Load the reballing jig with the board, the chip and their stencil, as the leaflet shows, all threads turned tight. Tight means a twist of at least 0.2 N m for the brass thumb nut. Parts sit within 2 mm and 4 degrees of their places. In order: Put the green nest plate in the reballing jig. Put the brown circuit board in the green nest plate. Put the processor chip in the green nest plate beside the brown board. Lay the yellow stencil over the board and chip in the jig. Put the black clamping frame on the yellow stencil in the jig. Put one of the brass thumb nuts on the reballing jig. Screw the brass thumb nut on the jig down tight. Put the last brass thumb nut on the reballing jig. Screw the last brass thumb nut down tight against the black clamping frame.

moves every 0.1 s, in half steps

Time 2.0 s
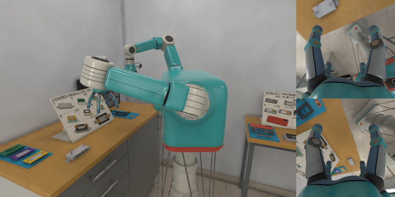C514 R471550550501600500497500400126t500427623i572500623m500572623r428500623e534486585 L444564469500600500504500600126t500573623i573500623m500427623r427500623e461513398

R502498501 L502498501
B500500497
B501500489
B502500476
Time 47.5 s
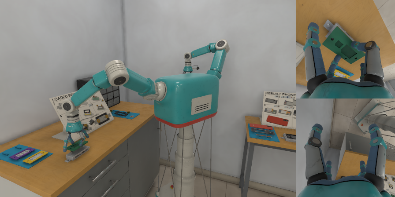C514 R589565666500600499419500441126t500427623i572500623m500572623r428500623e649493630 L404615468501600500590500457042t500527622i580500620m500472622r425500622e465522460

hold
hold
L500498500
L500500500
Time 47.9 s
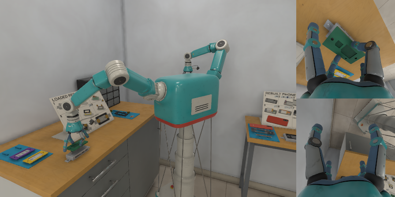C514 R589565666500600499419500441126t500427623i572500623m500572623r428500623e649493629 L404615468501600500590500457042t500527622i580500620m500472622r425500622e465522460

hold
L500500500
L500502500
hold
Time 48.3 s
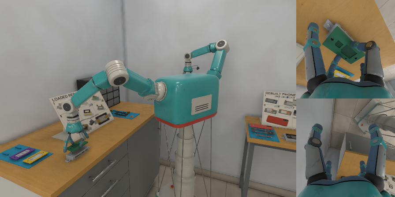C514 R589565666500600499419500441126t500427623i572500623m500572623r428500623e649493629 L404615468501600500590500457042t500527622i580500620m500472622r425500622e465522460

L501500498
L501500498
L502504501
L502506501
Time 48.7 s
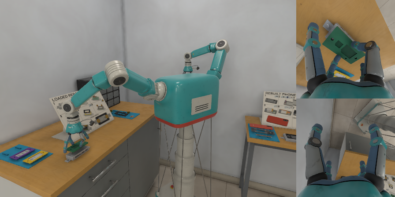C514 R589565666500600499419500441126t500427623i572500623m500572623r428500623e649493630 L404616468501600500590500457042t500527622i580500620m500472622r425500622e464522461

L500508500
L500508500
L500508500
L501508498
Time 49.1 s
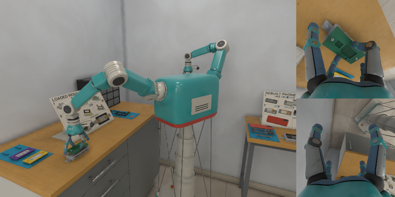C514 R589565666500600499419500441126t500427623i572500623m500572623r428500623e649493630 L404618468501600500590500457042t500527622i580500620m500472622r425500622e463523461

L501508498
L500506500
L500506500
L500508500
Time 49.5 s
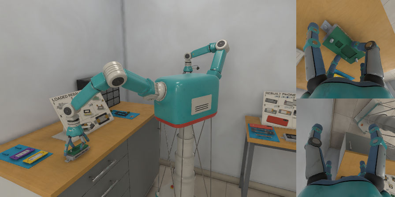C514 R589565666500600499419500441126t500427623i572500623m500572623r428500623e649493630 L404621468500600500590500457042t500527622i580500620m500472622r425500622e462523461

L501508498
L500504500
L500502500
L500502500
hold
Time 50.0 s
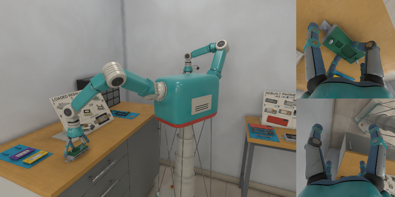C514 R589565666500600499419500441126t500427623i572500623m500572623r428500623e649493629 L404622468500600500591500457042t500527622i580500620m500472622r425500622e461524462

L500498500
hold
hold
hold
hold
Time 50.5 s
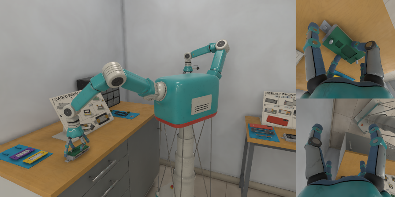C514 R589565666500600499419500441126t500427623i572500623m500572623r428500623e649493629 L404622468500600500590500457042t500527622i580500620m500472622r425500622e461524462

Li499500500
Lt500490497i501500499m500515495r496500499
Lt500499500i509500494m500504499r489500495
Lt500507501i516500489m500494501r485500491
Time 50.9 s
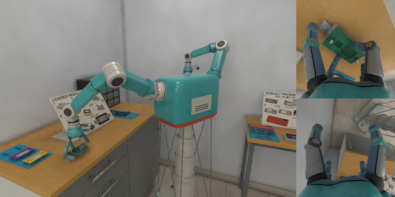C514 R589565666500600499419500441126t500427623i572500623m500572623r428500623e649493629 L404622468500600500590500457042t500528622i581500619m500472622r420500620e461524462

Lt500509501i515500489m500491501r487500492
Lt500510501m500490501r491500493
Lt500509501m500494501r492500494
Lt500503500m500498500
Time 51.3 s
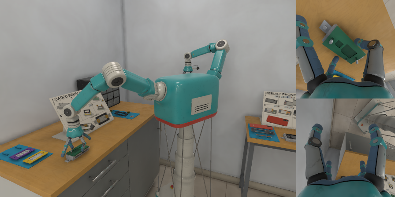C514 R589565666500600499419500441126t500427623i572500623m500572623r428500623e649493629 L404622468501600500590500457061t500538623i595500609m500463623r407500611e461524462

Lt500499500
L500496500
hold
L501490498
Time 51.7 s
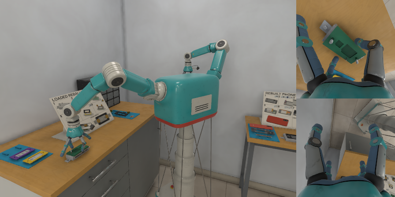C514 R589565666500600499419500441126t500427623i572500623m500572623r428500623e649493629 L404622468501600500590500457060t500537623i596500608m500463623r404500609e461524462

L501484498
L500474500
L502466501
L501464498
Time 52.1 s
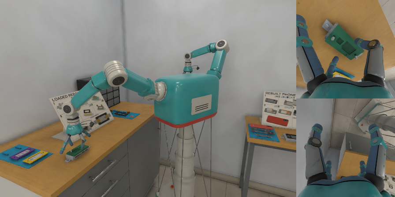C514 R589565666500600499419500441126t500427623i572500623m500572623r428500623e649493629 L404617468500600500590500457060t500537623i596500608m500463623r404500609e464522461

L501470498499500502500
L500482500
hold
L500496500
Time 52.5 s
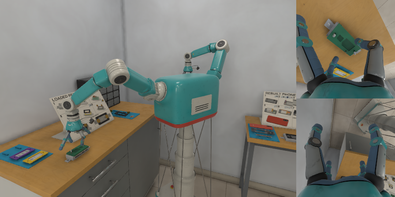C514 R589565666500600499419500441126t500427623i572500623m500572623r428500623e649493629 L404613468500600500590500457060t500537623i596500608m500463623r404500609e466520461

hold
Lt500498500m500501500
L500482500t500490500m500510500
L498462499500502500500t500488500m500511500
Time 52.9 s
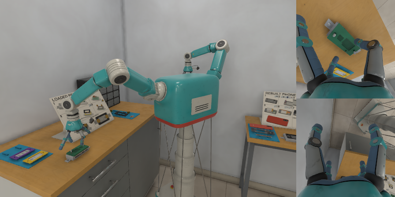C514 R589565666500600499419500441126t500427623i572500623m500572623r428500623e649493629 L404612468500600500590500457055t500534623i596500608m500465623r404500609e466520461

L494456505500510500500t500488500m500512500
L489462517500518500500t500495500m500510500
L500482550500530500500t500495500m500505500
L523504584500542500500t500498500m500501500
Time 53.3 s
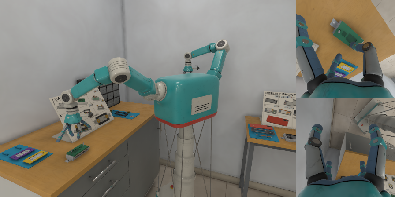C514 R589565666500600499419500441126t500427623i572500623m500572623r428500623e649493629 L403605473500600500584500446032t500523623i596500608m500478623r404500609e467519461

L540510604500552500500t500490496i499500501m500512495r501500501
L547504608501556498500t500498499i501500500m500502499r500500499e500500500
L550500607501556498500t500493497i499500501m500511496r501500501e496504501
L548496604500554500500t500504502i501500500m500496502r499500499e489506503
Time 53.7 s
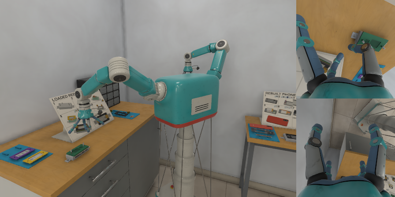C514 R589565666500600499419500441126t500427623i572500623m500572623r428500623e649493629 L411606493500600500561500420021t500517621i596500608m500483621r405500610e467518461

L552496605500556500500
L550494605501556498500r498500498
L550496605501554498500
L550496607502556499500m500499501
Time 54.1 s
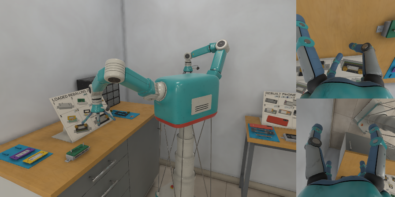C514 R589565666500600499419500441126t500427623i572500623m500572623r428500623e649493629 L424606518500600500518500402027t500520623i597500608m500480623r405500610e461520464

L550496605502556501500r498500498
L552496605500556500500
L551496603500554500500
L550498605501554498500
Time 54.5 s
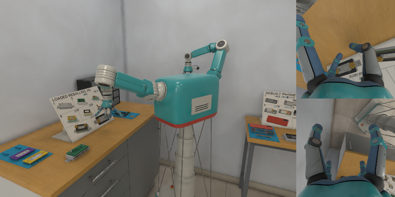C514 R589565666500600499419500441126t500427623i572500623m500572623r428500623e649493629 L435605541500600500477500403028t500521623i597500608m500480623r406500610e447527473

L550500605501556498500
L550502605500556500500e427552597
L550504605500556500500e435552612
L550506605500554500500e446550618
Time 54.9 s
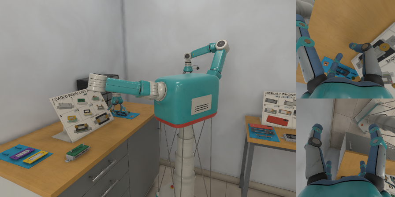C514 R589565666500600499419500441126t500427623i572500623m500572623r428500623e649493629 L446606564500600500439499421028t500521623i597500608m500480623r406500610e431539493

L551512603501554498500
L551514603502554499500
L552518605500552500500
L554522608500546500500
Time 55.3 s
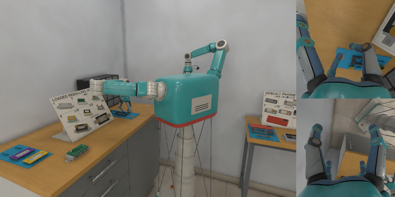C514 R589565666500600499419500442126t500427623i572500623m500572623r428500623e649493630 L457609586500600500413500451028t500521623i597500608m500480623r406500610e425550521

L548528600502532501500
L541534585502518501500
L530534559e517522570
L519528535500502500500
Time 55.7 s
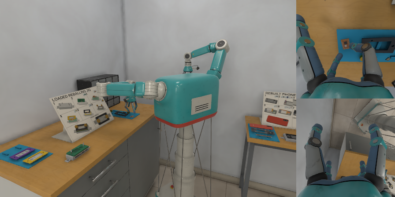C514 R589565666500600499419500442126t500427623i572500623m500572623r428500623e649493629 L465616604500600500406500466028t500521623i597500608m500480623r406500610e428557542

L508518515
hold
L501500498
hold
